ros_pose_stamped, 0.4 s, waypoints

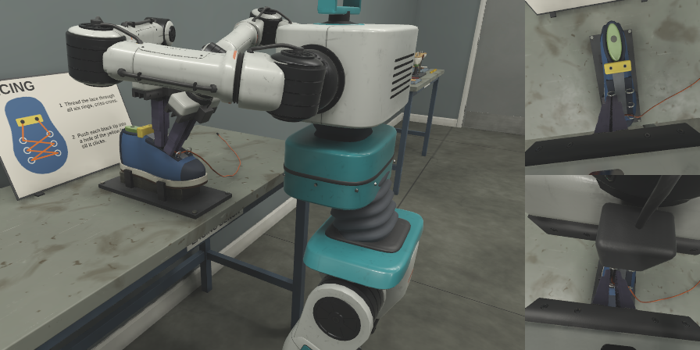R 439 103 994, 54 -1 -84, -2 -100 -1, 12. L 476 103 1006, 8 0 -100, -2 -100 0, 2. Base. Camera -227 812 1301, 46 -81 -37, -86 -50 1
right_pose: {position: {x: 0.4393, y: 0.1032, z: 0.9939}, orientation: {x: 0.959, y: -0.013, z: 0.283, w: 0.000}}
right_gripper: {position: 0.0120}
left_pose: {position: {x: 0.4763, y: 0.1028, z: 1.0064}, orientation: {x: 0.999, y: -0.010, z: 0.039, w: 0.002}}
left_gripper: {position: 0.0019}
base: {forward: 0.0000, left: 0.0000, turn_left: 0.000}

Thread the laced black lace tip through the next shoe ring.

right_pose: {position: {x: 0.4263, y: 0.1035, z: 1.0104}, orientation: {x: 0.950, y: -0.013, z: 0.311, w: 0.001}}
left_pose: {position: {x: 0.4763, y: 0.1027, z: 1.0064}, orientation: {x: 0.996, y: -0.010, z: 0.089, w: -0.001}}
left_gripper: {position: 0.0000}
